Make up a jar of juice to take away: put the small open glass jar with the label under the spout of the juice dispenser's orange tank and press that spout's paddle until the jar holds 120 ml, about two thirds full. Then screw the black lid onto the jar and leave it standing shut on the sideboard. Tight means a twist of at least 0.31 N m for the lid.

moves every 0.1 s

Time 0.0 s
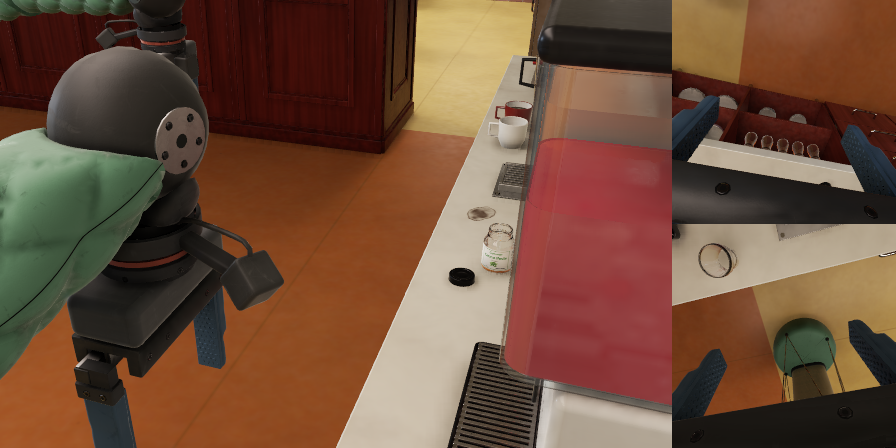C528 R471590343500600500468500405110e397583253 L437599505500600500532500595110e332560575

R498499499 L498499499
L505500502500503496500
L515504506500508491500
L526509512501513484500
L537512516501518478500
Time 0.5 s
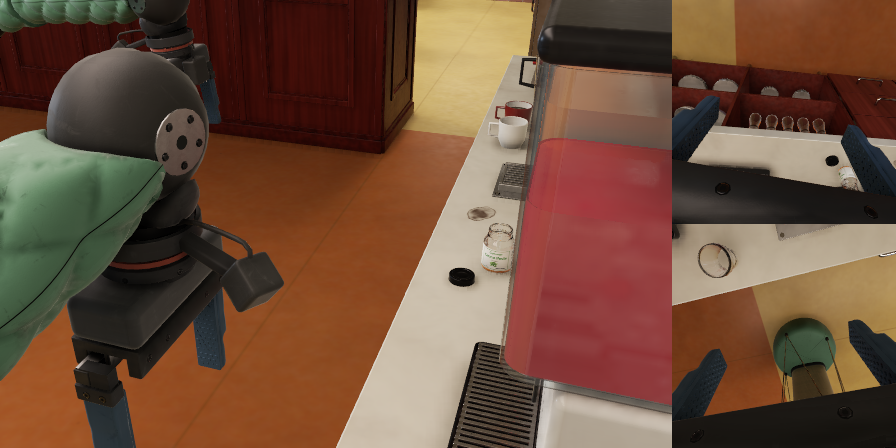C528 R471590343500600500468500405110e397583253 L446602509517599499545493589110e332566577

L543514518503522476500
L546515519507523476500
L547516518510523476500
L547516518512523476500
L548517519515523477500
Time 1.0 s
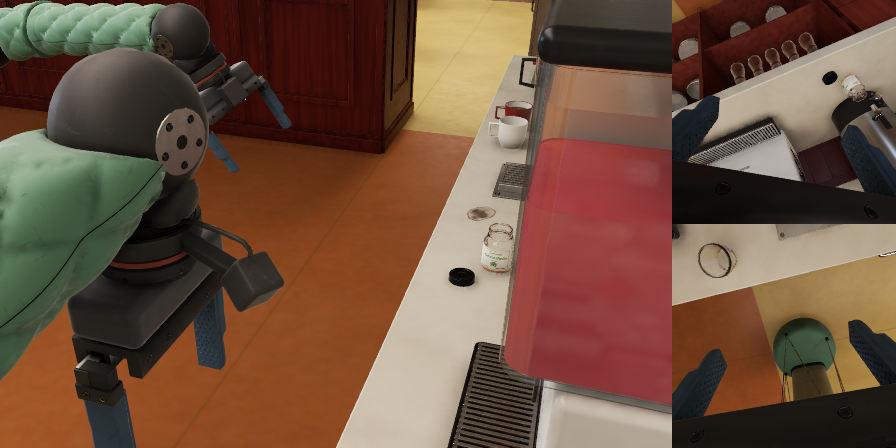C528 R471590343500600500468500405110e397583253 L471611519556583497568457560110e330580582

L547517519517522478500
L547518519518522479500
L547520519520521480500
L547521518523519481500
L547521517524518482500
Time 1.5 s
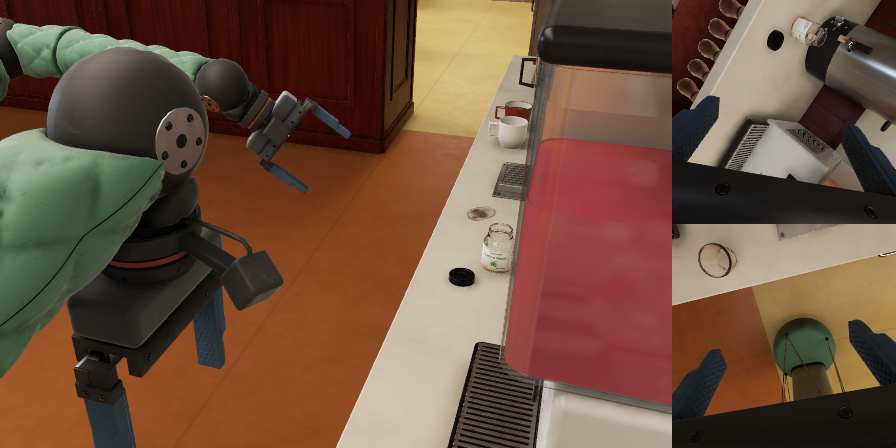C528 R471590344500600500468500405110e397583253 L498623529580560496560420510110e337585583

L545521516525517484500
R498498499 L545523516526517484500
L545524515527516485500e537523501
L544524515528515486500e539526500
L543524514529514487500e542528498
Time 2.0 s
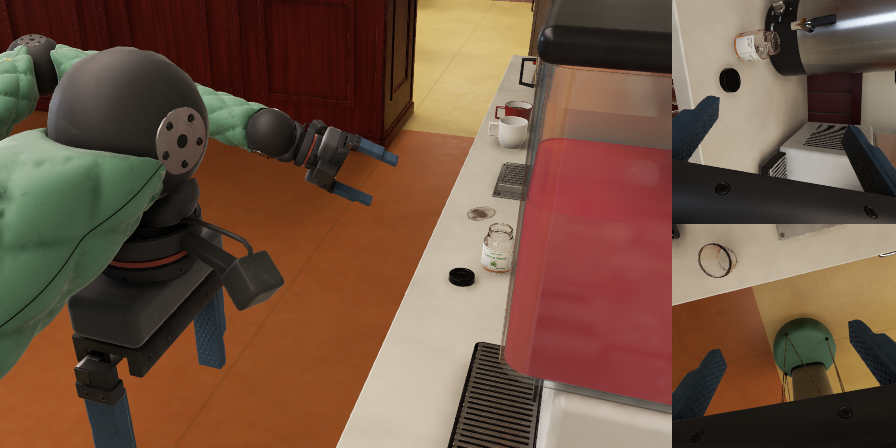C528 R471590344500600500468500405110e397583253 L523636538592539493531417454110e352593583

L542524513530514488500e540527497
L541524512531514489500e542529495
L541524512531513490500
L538522511530512491500
L538525510532512492500
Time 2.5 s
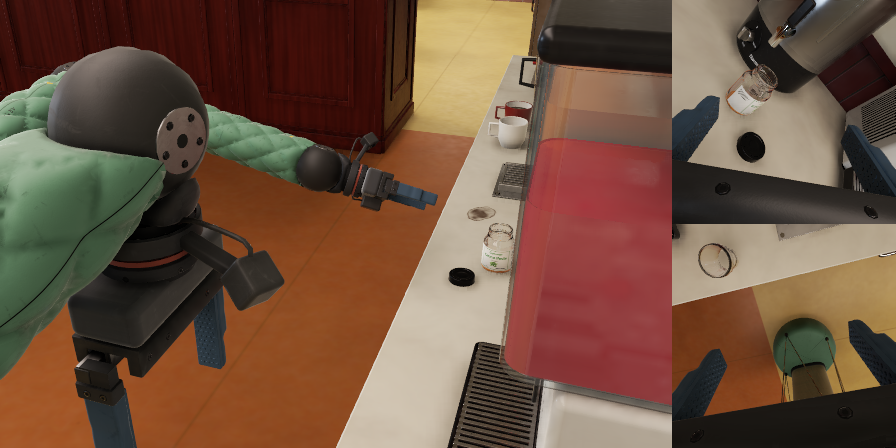C528 R471590343500600500468500405110e397583252 L546650545596527488501454411110e370606581

L536523510532512492500
L534523510531512493500
L526517508525509495500
L516512505517506497500
L509505502510504498500
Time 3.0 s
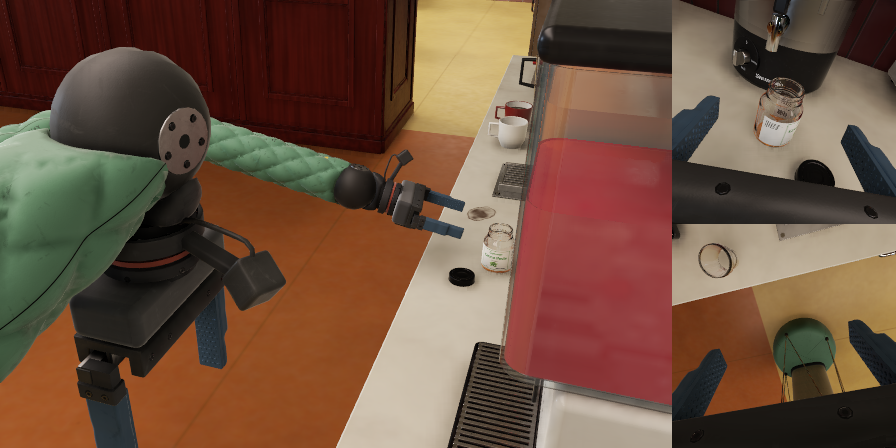C528 R471590344500600500468500405110e397583252 L561660549595524482482498402110e385616577

hold
L498499499501500500500
hold
hold
hold
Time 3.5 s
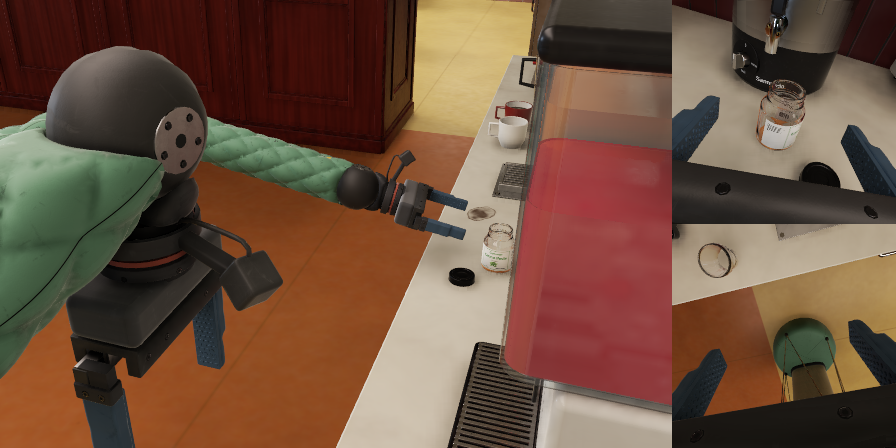C528 R471590343500600500468500405110e397583252 L562660549595524482481500402110e386617576

L501504498500500499484
L504508497
L505511497
L507512497
L515517494
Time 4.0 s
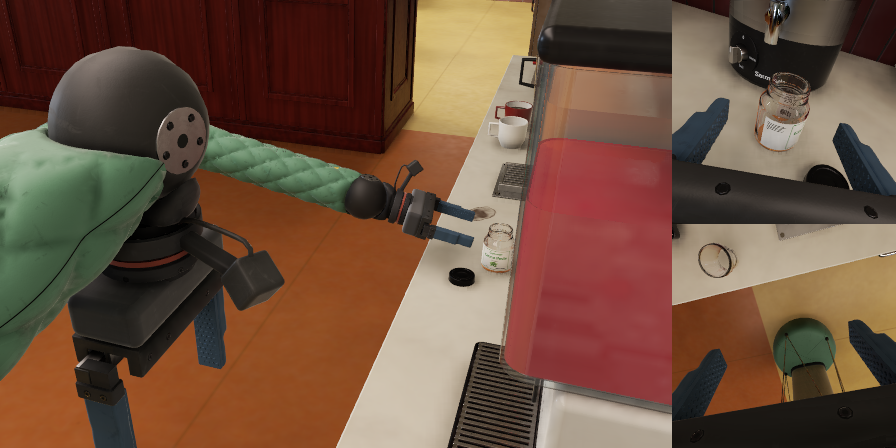C528 R471590344500600500468500405110e397583252 L566666548596523482481500402094e390622574

L522520493
L527517492
L527511493
L523506494
L517503495
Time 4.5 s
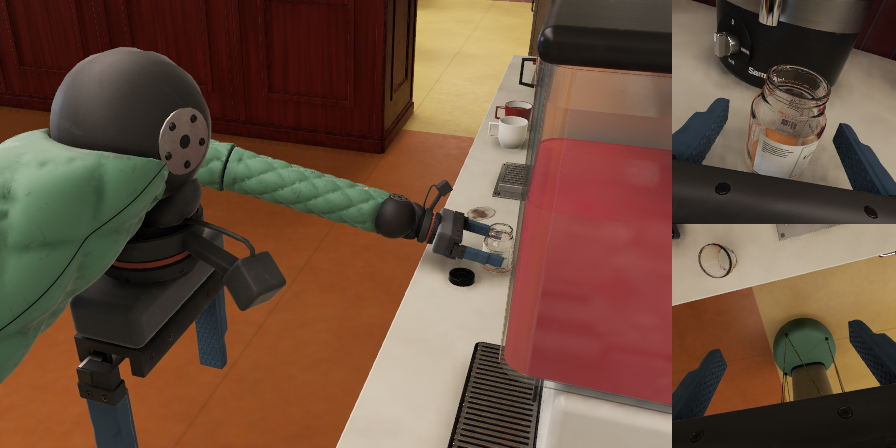C528 R471590344500600500468500405110e397583252 L581674544596523482481500402094e403630566

L507500498
hold
hold
hold
L499499499
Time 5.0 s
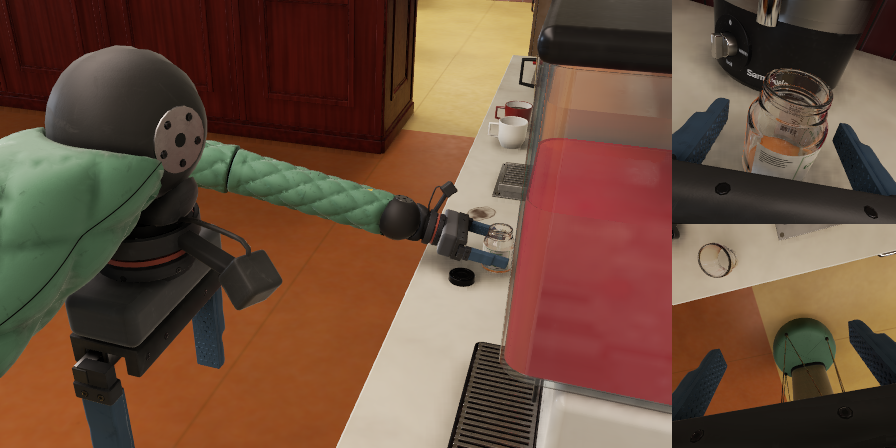C528 R471590343500600500468500405110e397583252 L582674544596523482481500402094e406631565

hold
L498498499
L497497499
hold
hold
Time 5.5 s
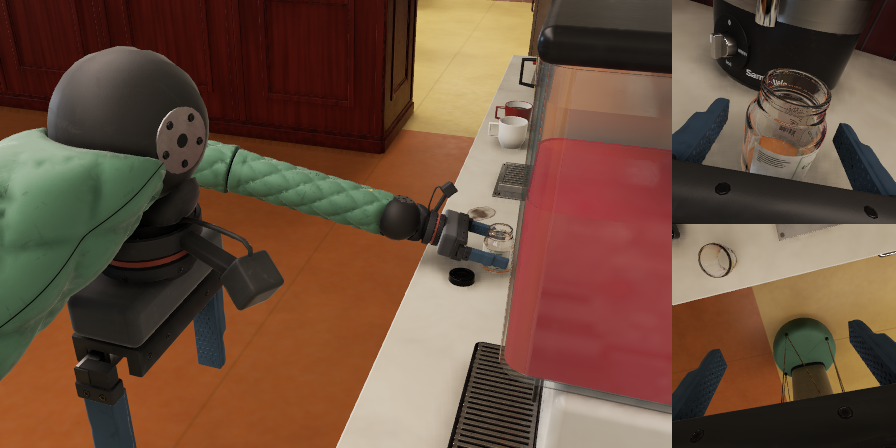C528 R471590344500600500468500405110e397583252 L582674544596523482481500402094e406631565

hold
L498498499500500500460
L498498499500500500460
L498498500500500500460
L498498500500500500460
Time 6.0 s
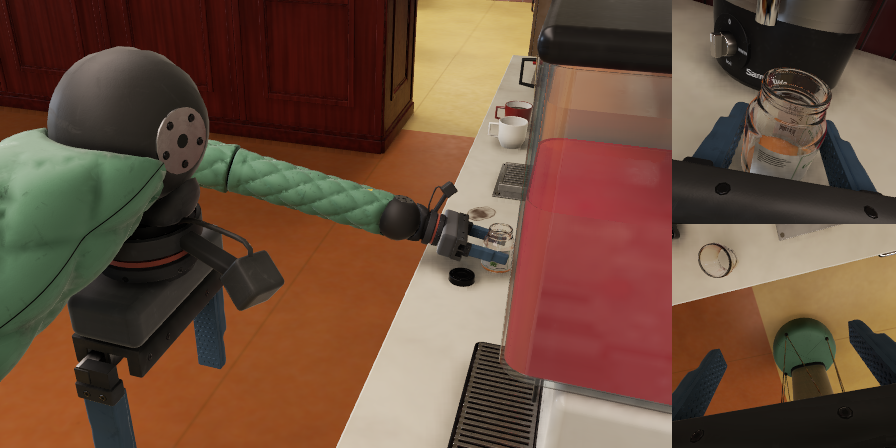C528 R471590343500600500468500405110e397583252 L582674544596523482481500402058e406630565

L498498500500500500460
L498498499500500500490
L498498499500500499490
L497492496500500499490
L496483492
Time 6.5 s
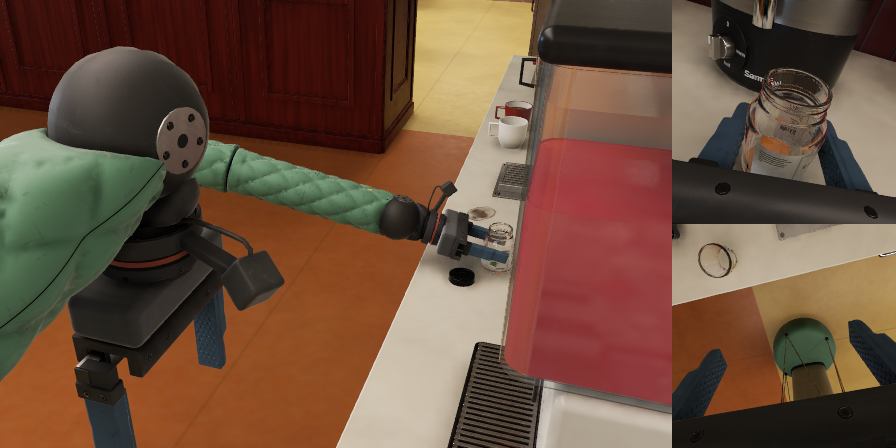C528 R471590344500600500468500405110e397583252 L582673543596523482481500402058e405631565

L495475487
L494472482
L493472480500501500500
L491474475500503500500
L489475464500505500500e505490497
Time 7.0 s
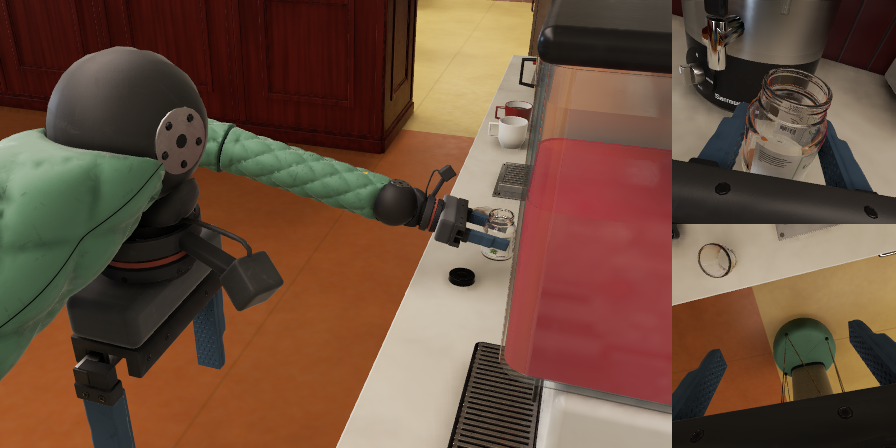C528 R471590343500600500468500405110e397583252 L579660532595523480479500402058e404620567

L488475455500507500500e507491497
L486477450500508500500
L486477451500508500500
L486478452500508500500
L485477450500508500500
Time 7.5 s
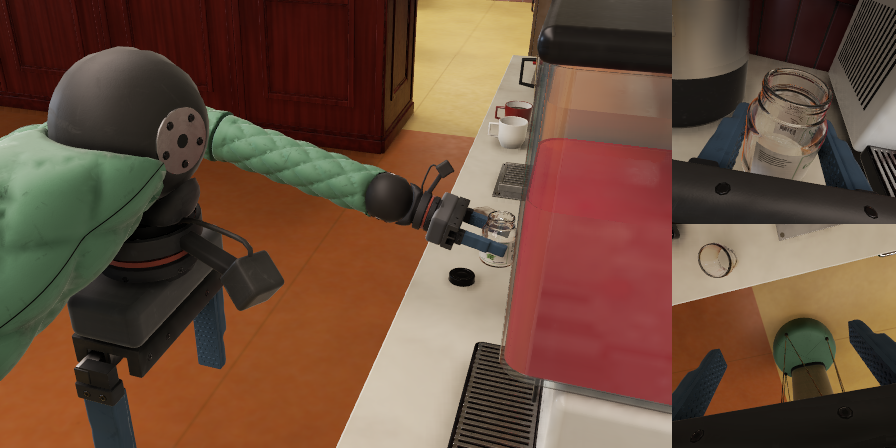C528 R471590343500600500468500405110e397583252 L572649507591523467466500406058e403613567

L486478451500508500500
L486479452500508500500
L486478453500507500500
L486479454500507500500
L487481457500507500500
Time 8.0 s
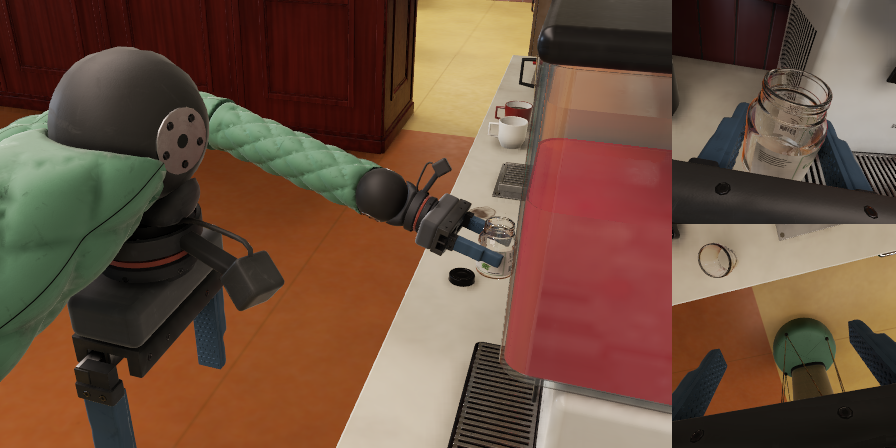C528 R471590343500600500468500405110e397583252 L565639482586523455453500412058e406605565

L489483464500506499500
L492488477
L495493488500502500500
hold
hold
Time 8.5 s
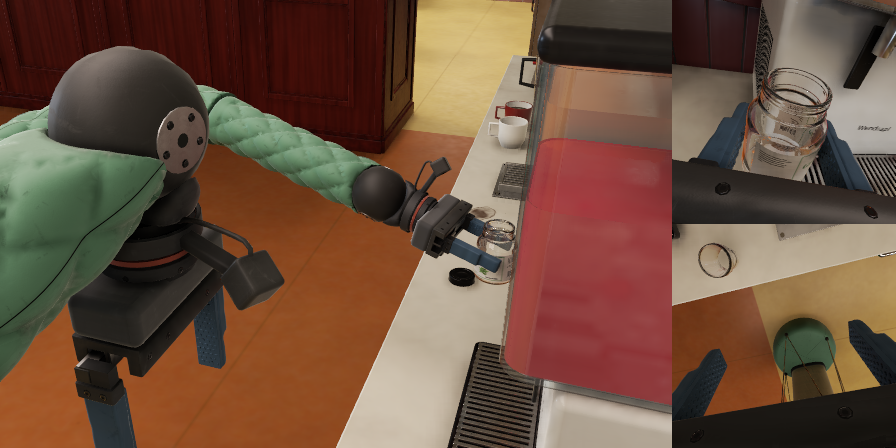C528 R471590344500600500468500405110e397583252 L563635473584523451449500414058e408602564

hold
hold
hold
L498497499
L498496499
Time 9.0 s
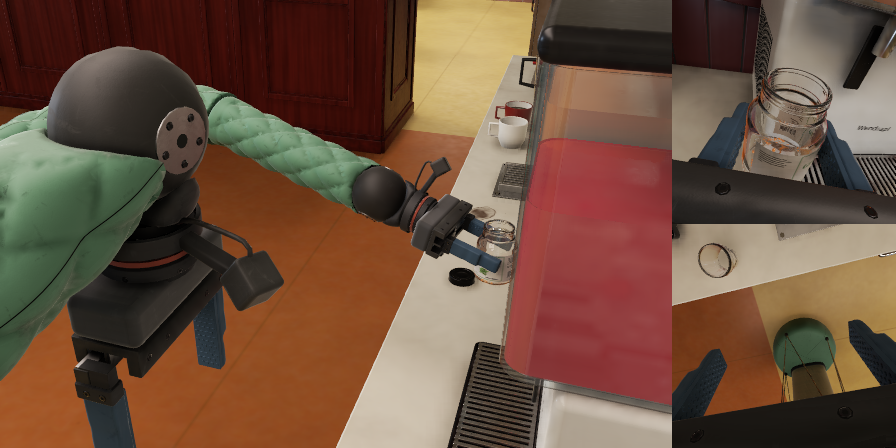C528 R471590343500600500468500405110e397583252 L563635473584523451449500414058e408602564

hold
hold
hold
hold
hold
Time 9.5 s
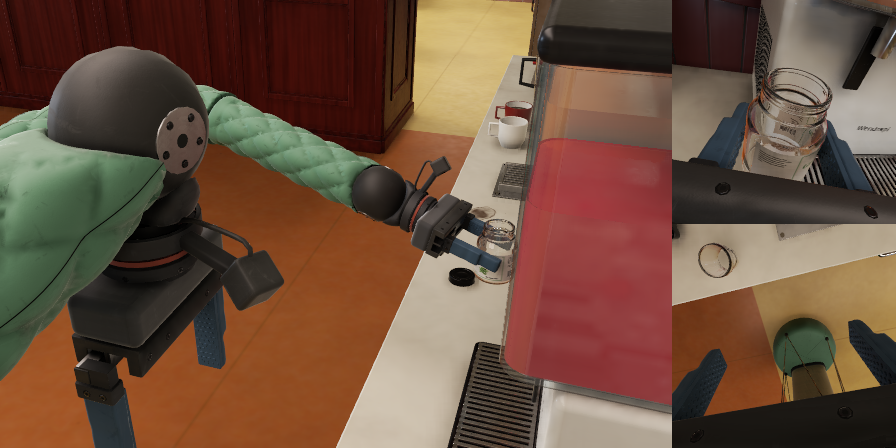C528 R471590343500600500468500405110e397583252 L563635473584523451449500414058e408602564

hold
hold
hold
hold
hold
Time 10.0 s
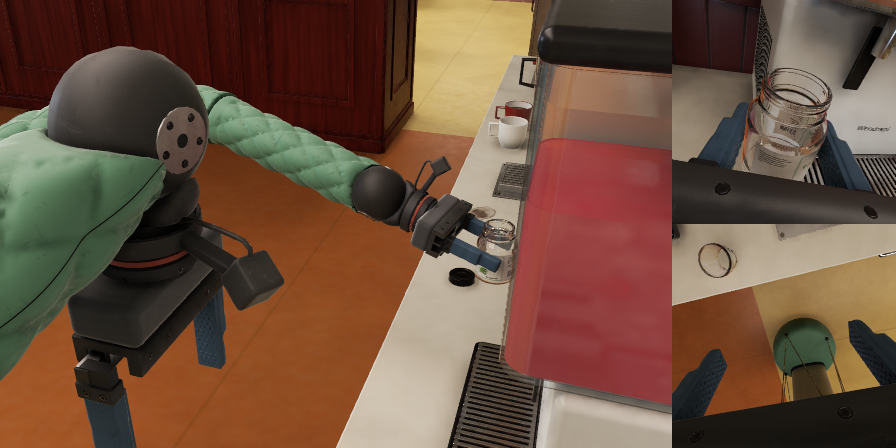C528 R471590344500600500468500405110e397583252 L563635473584523451449500414058e408602564

hold
hold
hold
hold
hold
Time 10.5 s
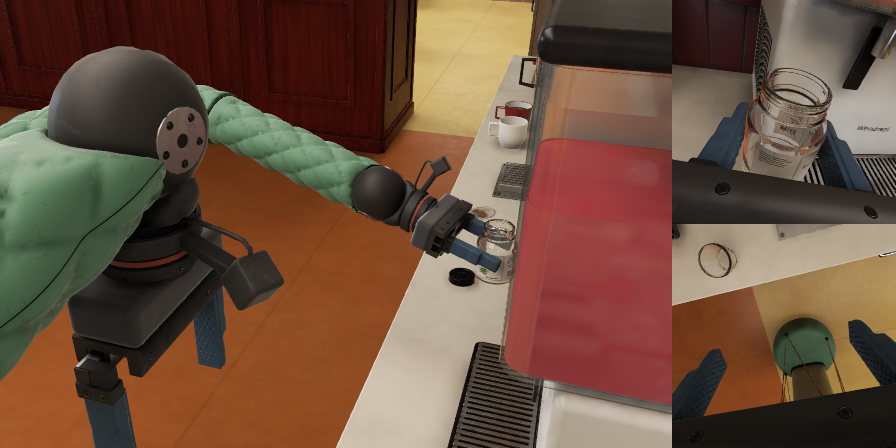C528 R471590344500600500468500405110e397583252 L563635473584523451449500414058e408602564

hold
hold
hold
hold
hold
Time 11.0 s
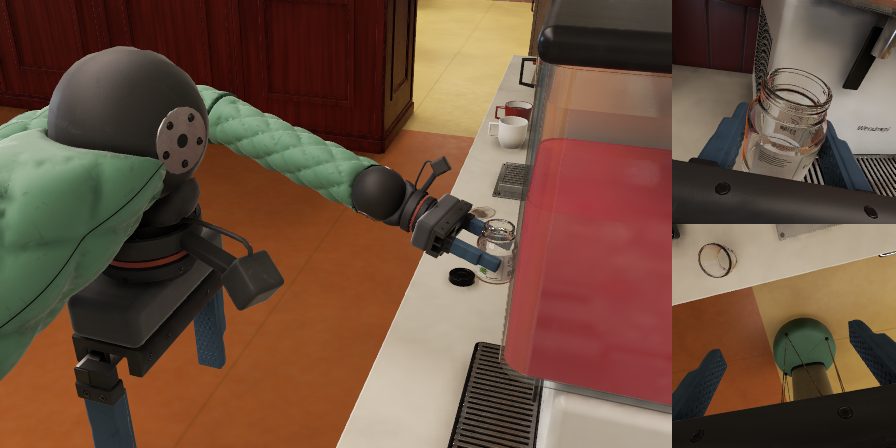C528 R471590344500600500468500405110e397583252 L563635473584523451449500414058e408602564

hold
L498499489
L498502476
L498505463
L498507455
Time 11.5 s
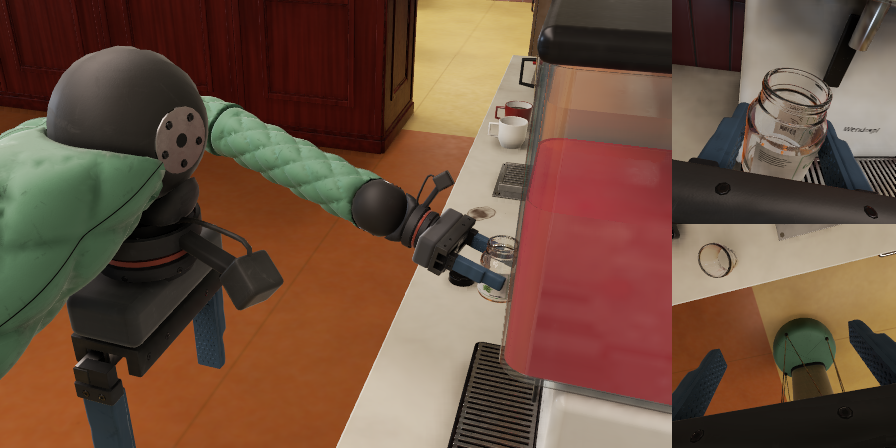C528 R471590343500600500468500405110e397583252 L562637461584523451449500414058e412606561

L500507454
L502507457
L507504469
L513501482
L514491492
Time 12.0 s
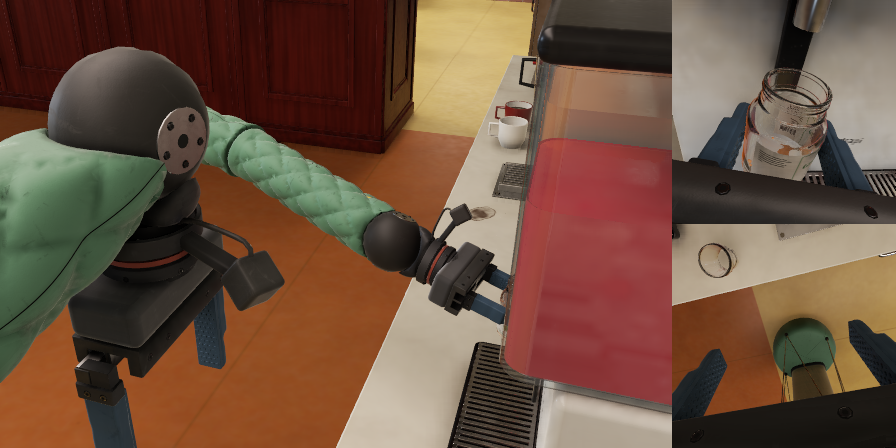C528 R471590344500600500468500405110e397583253 L567641444584523451449500414058e423611553

L511481496
L505482497
hold
hold
R499499500
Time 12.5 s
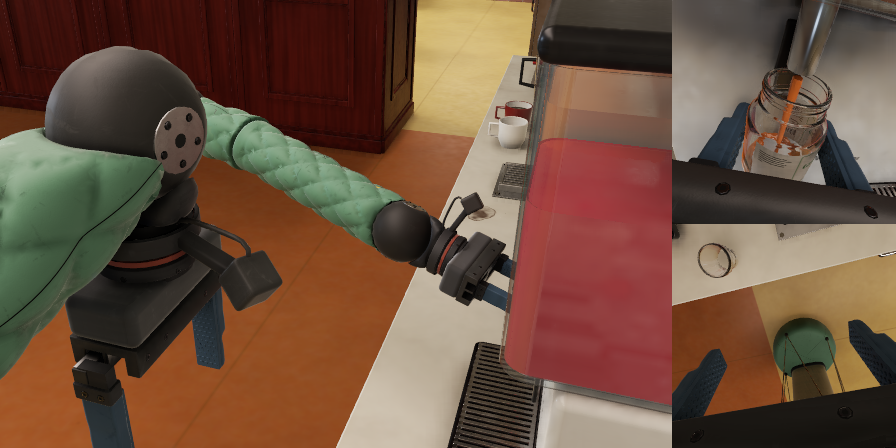C528 R471590343500600500468500405110e397583252 L570636443584523451449500414058e425607551

hold
hold
L499498499
hold
hold
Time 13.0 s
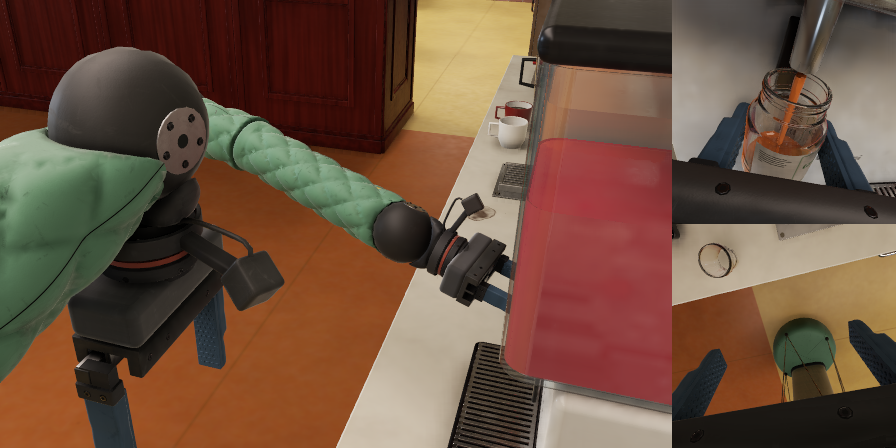C528 R471590344500600500468500405110e397583253 L570636444584523451449500414058e425607551

hold
hold
hold
hold
hold
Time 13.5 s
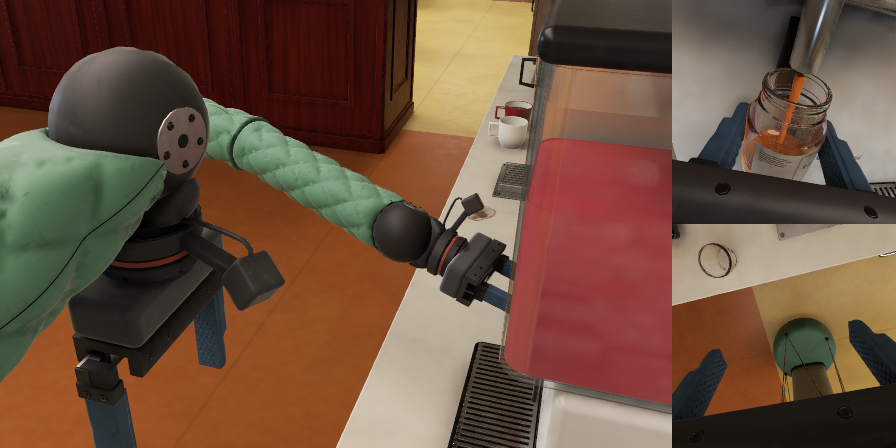C528 R471590344500600500468500405110e397583253 L570636444584523451449500414058e425607551

hold
hold
hold
hold
hold
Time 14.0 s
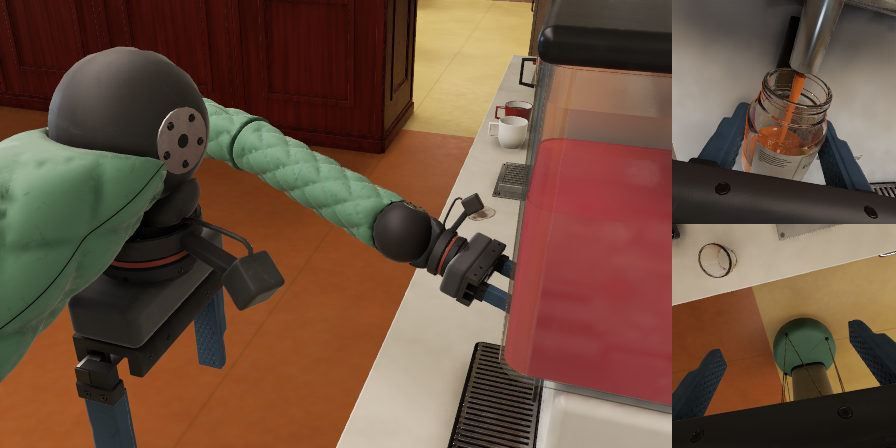C528 R471590344500600500468500405110e397583253 L570636444584523451449500414058e425607551

hold
hold
hold
hold
hold
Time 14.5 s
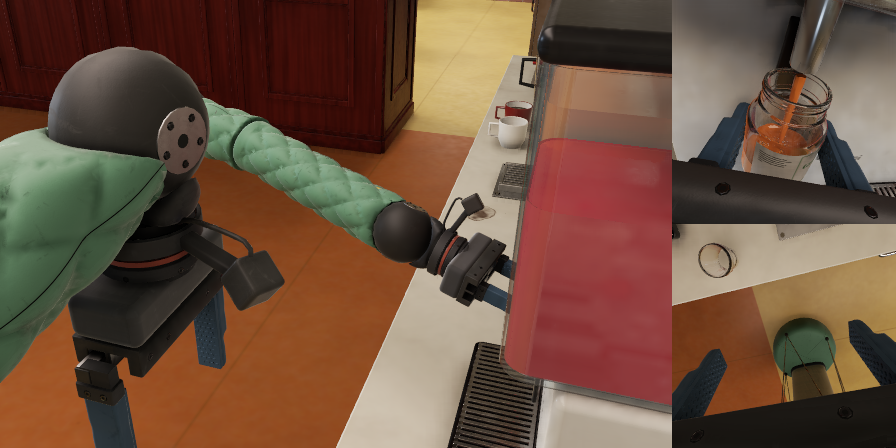C528 R471590344500600500468500405110e397583253 L570636444584523451449500414058e425607551

hold
hold
hold
hold
hold
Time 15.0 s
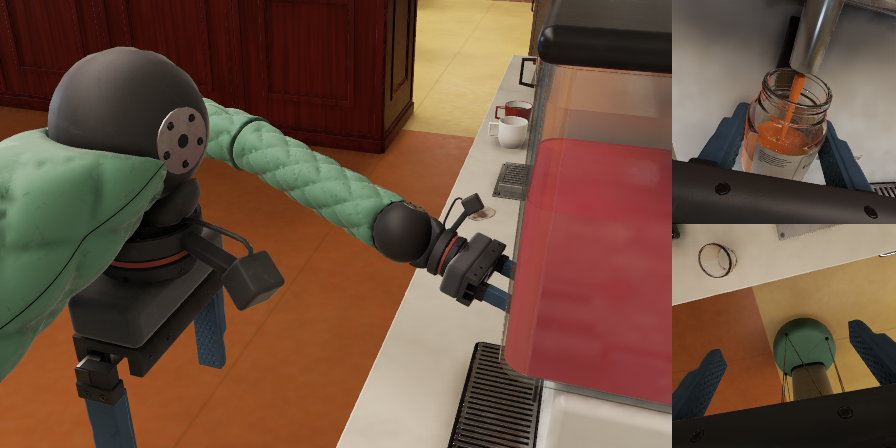C528 R471590344500600500468500405110e397583253 L570636444584523451449500414058e425607551

hold
hold
hold
hold
hold
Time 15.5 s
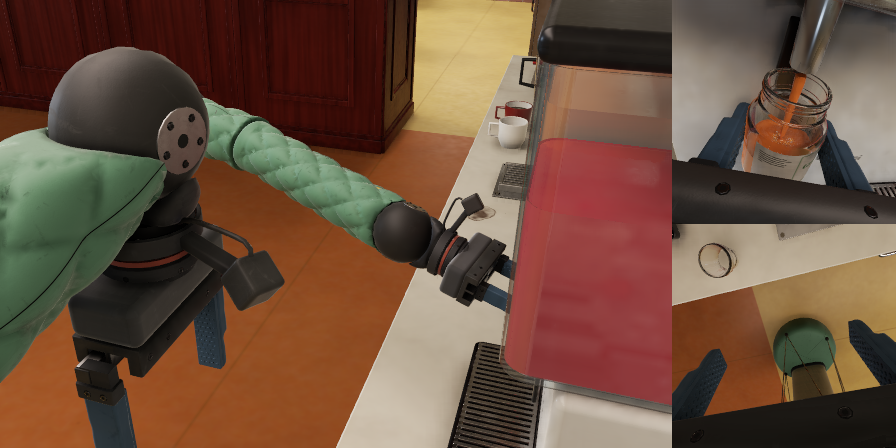C528 R471590344500600500468500405110e397583253 L570636444584523451449500414058e425607551

hold
hold
hold
hold
hold
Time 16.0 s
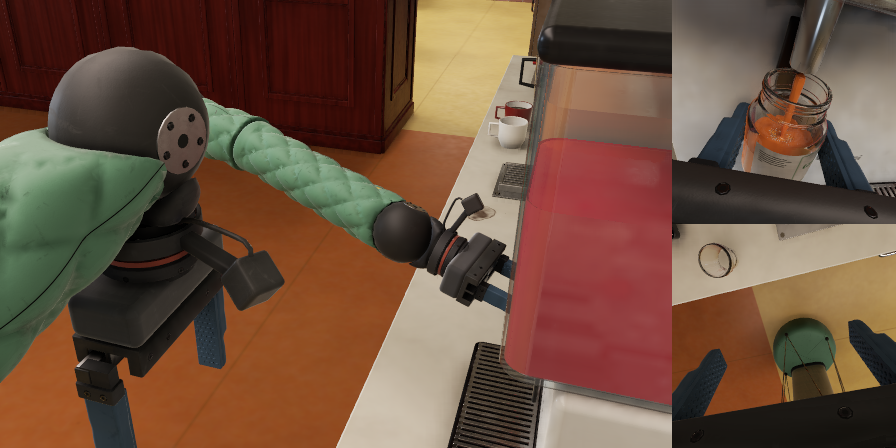C528 R471590344500600500468500405110e397583253 L570636444584523451449500414058e425607551

hold
hold
hold
hold
hold
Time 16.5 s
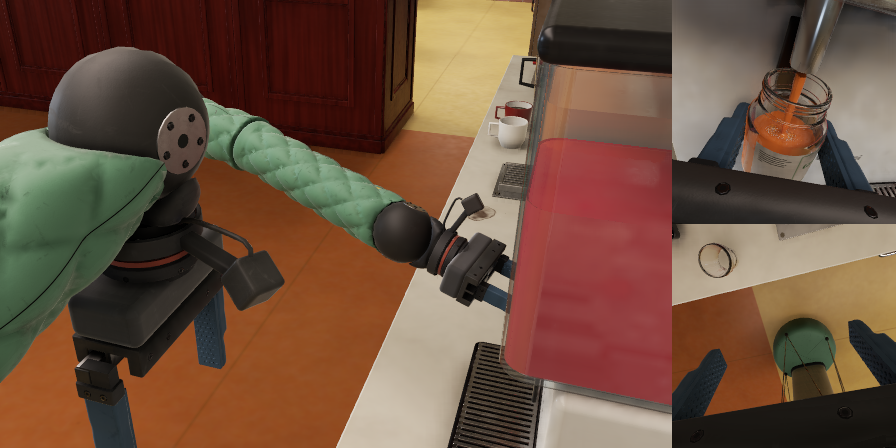C528 R471590344500600500468500405110e397583253 L570636444584523451449500414058e425607551

hold
hold
hold
hold
hold
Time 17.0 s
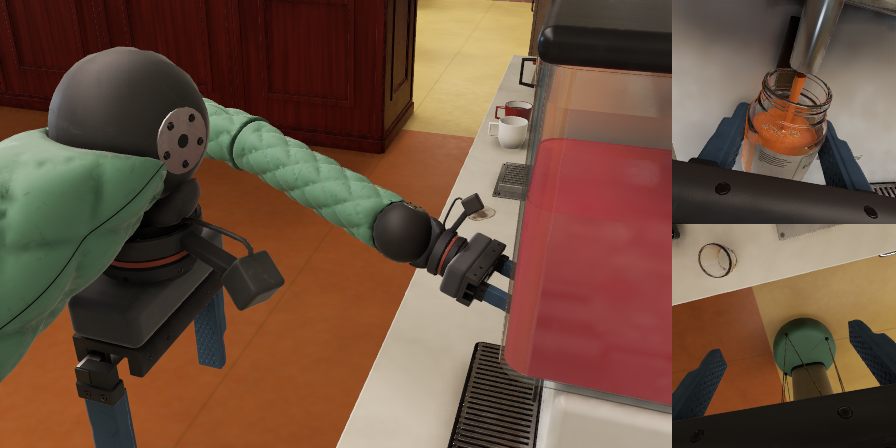C528 R471590344500600500468500405110e397583253 L570636444584523451449500414058e425607551

hold
hold
hold
hold
hold
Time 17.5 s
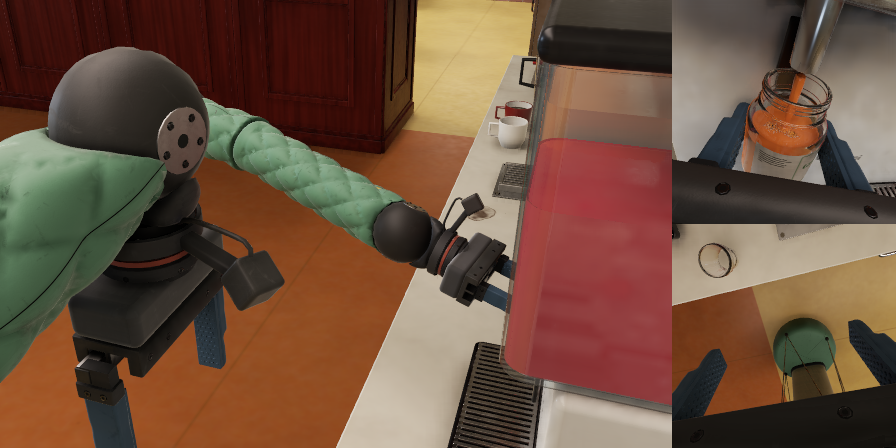C528 R471590344500600500468500405110e397583253 L570636444584523451449500414058e425607551

hold
hold
hold
hold
hold
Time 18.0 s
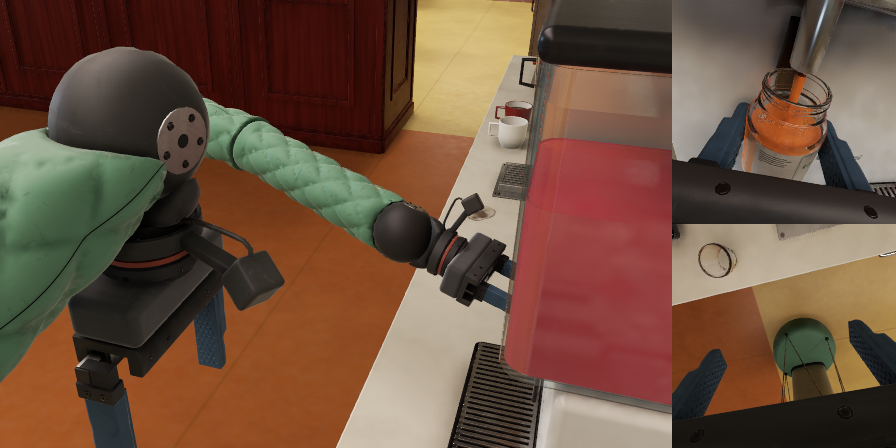C528 R471590344500600500468500405110e397583253 L570636444584523451449500414058e425607551

hold
L498499500
L493509502
L488519503
L490514502
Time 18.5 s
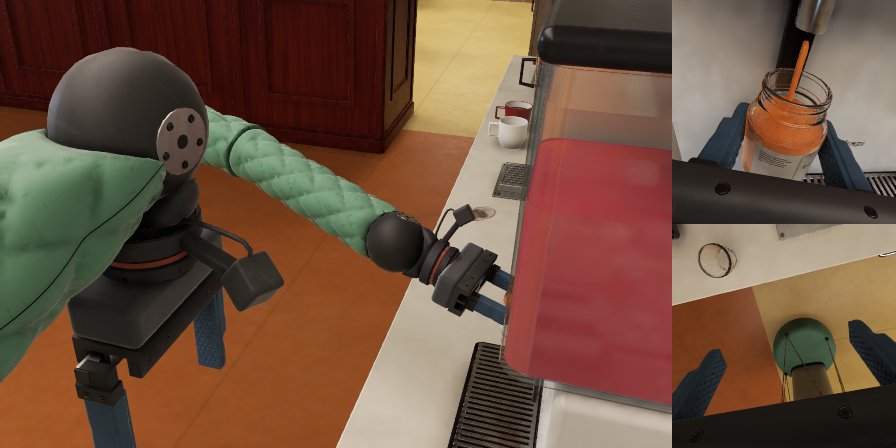C528 R471590343500600500468500405110e397583253 L567642445584523451449500414058e424611552

L496503500
hold
hold
hold
hold
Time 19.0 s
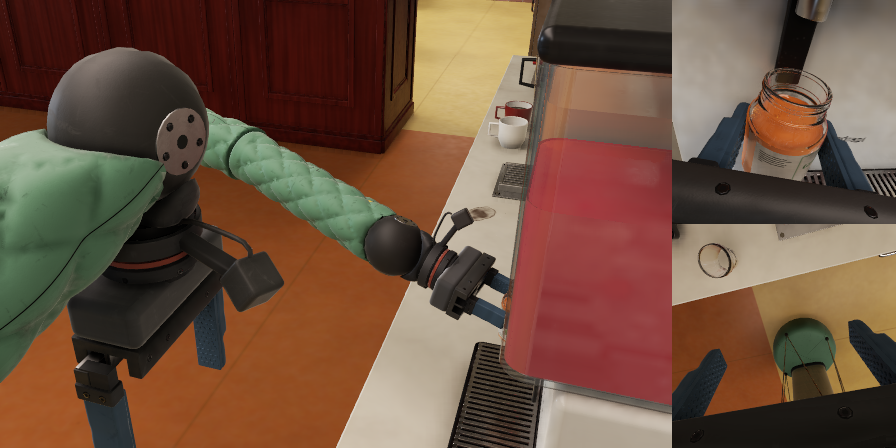C528 R471590343500600500468500405110e397583252 L567642445584523451449500414058e424612552

hold
hold
hold
hold
L488499503
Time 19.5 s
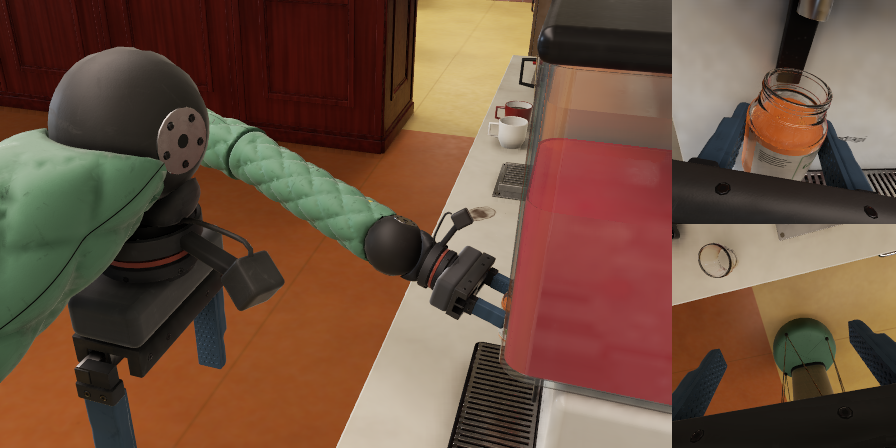C528 R471590343500600500468500405110e397583252 L567642445584523451449500414058e424612552

L478502506
L469505510
L464510510
L463518511
L465524510
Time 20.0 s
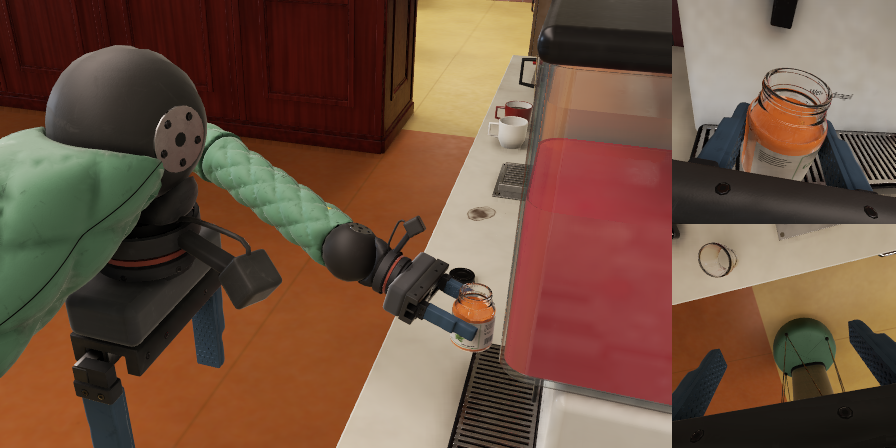C528 R471590344500600500468500405110e397583252 L549650451584523451449500414058e412616562

L467528510
L468530509
L470530508
L474528507
L480526505
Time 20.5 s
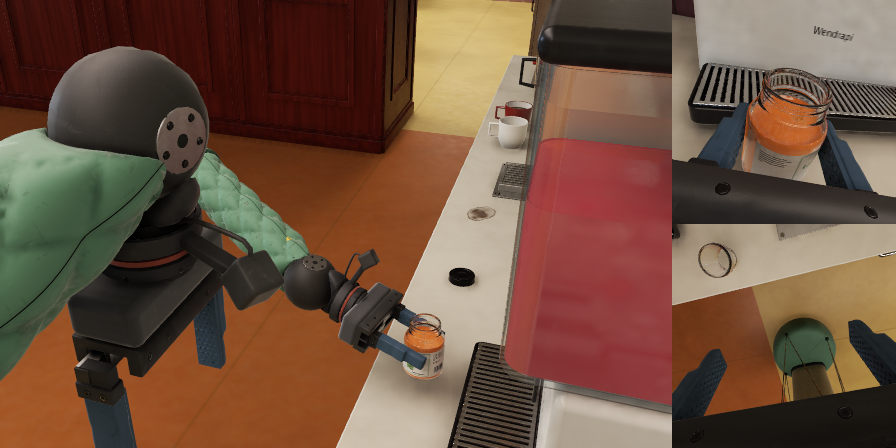C528 R471590344500600500468500405110e397583253 L534666455584523451449500414058e401622568

L486523503
L493519502
L497514500500500500534
L499507499
hold
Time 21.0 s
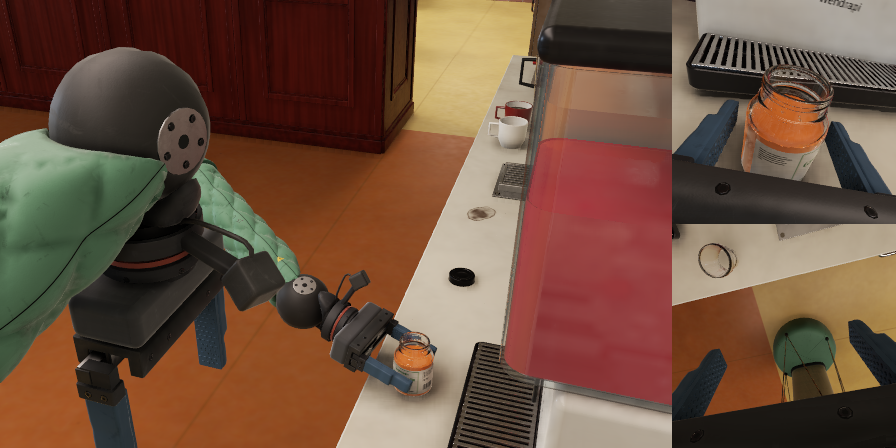C528 R471590344500600500468500405110e397583253 L532675456584523451449500414089e400624569

L498498500
L497497501
L490496505
L481494510
L471488516
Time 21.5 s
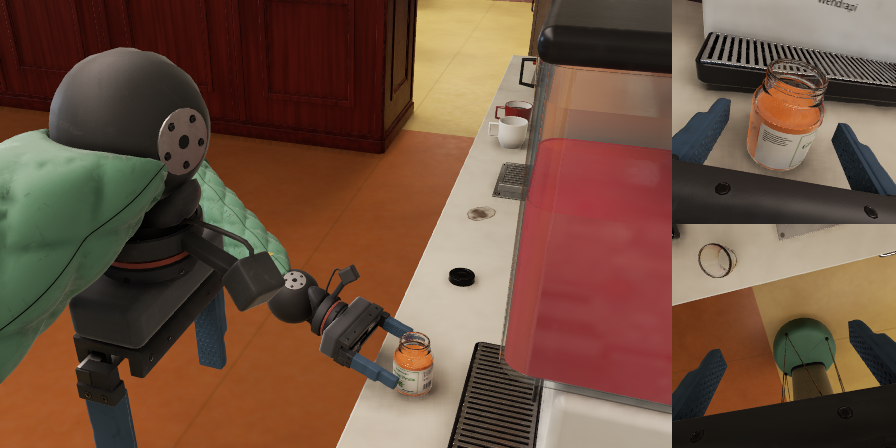C528 R471590344500600500468500405110e397583253 L527674459584523451449500414092e396623571

L464482520
L465472519
L472467514
L481471509
L488480505
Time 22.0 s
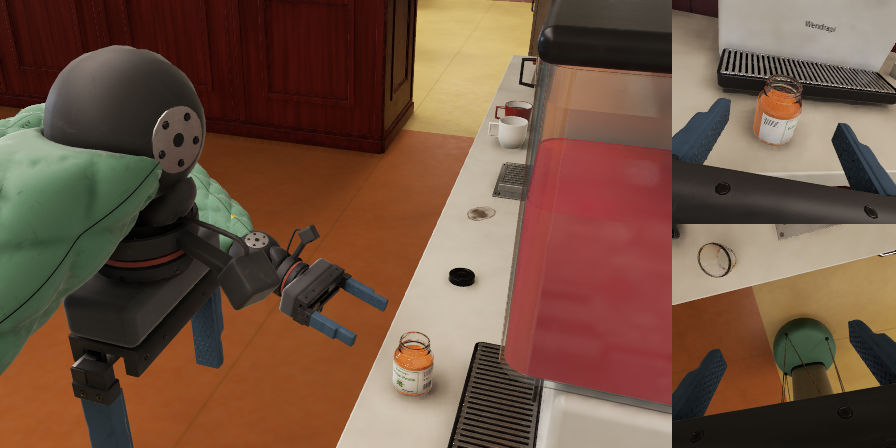C528 R470590343500600500468500405110e397583252 L512660468584523451449500414092e379614579

L494489503
hold
R498498499
hold
hold
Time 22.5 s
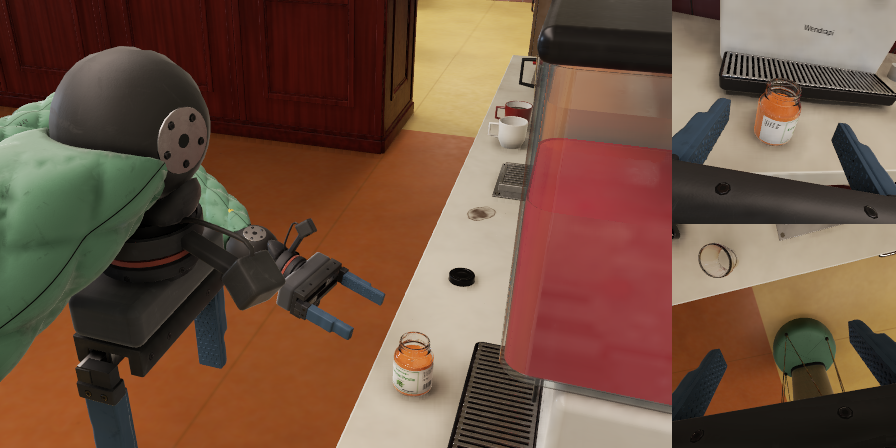C528 R471590344500600500468500405110e397583253 L511659468584523451449500414092e376613580

hold
R498499499
L499498498
hold
hold
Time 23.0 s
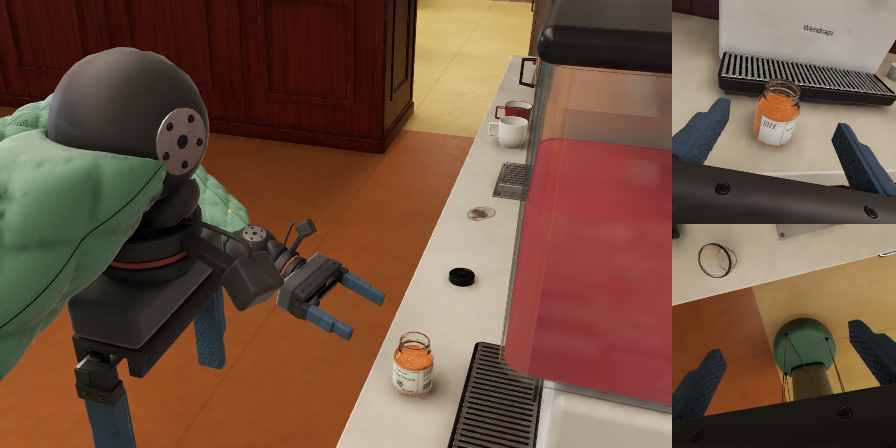C528 R471590343500600500468500405110e397583253 L511659468584523451449500414092e377613580

hold
R497498500505500503500e500499501 L497497512497497501488e497503501
R496498501510500507500e496494498 L496497526494493503500e487501504
R494498502516501510500e493494494 L494498542489489504500
R493497503520502513500e492497492 L493500552485486505500
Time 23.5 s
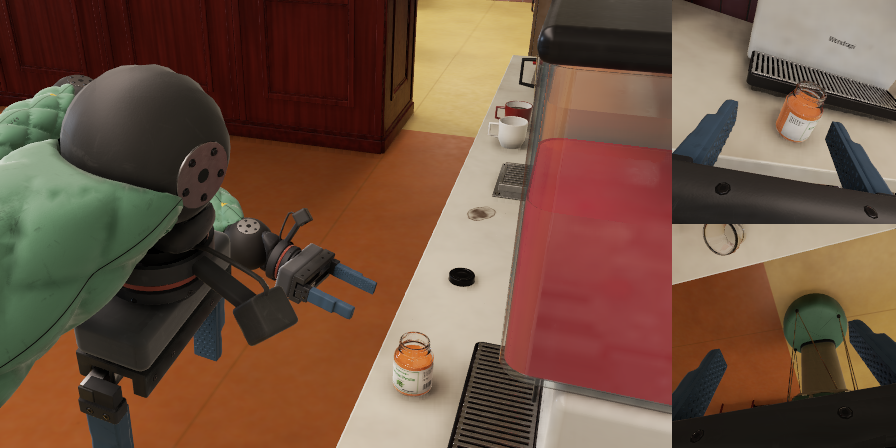C528 R469590345488598518466513407110e394580250 L510659482588522458460487409080e369612582

R493498505522503514500e496506493 L494503552482484504500
R494498506522504514500e501519494 L497505544481484502500
R495500509522505514500e505530495 L500506535480484500500
R496502511522506515500e506536496 L502506526479484498500
R496503514522508514500e506539496 L503504519480483498500
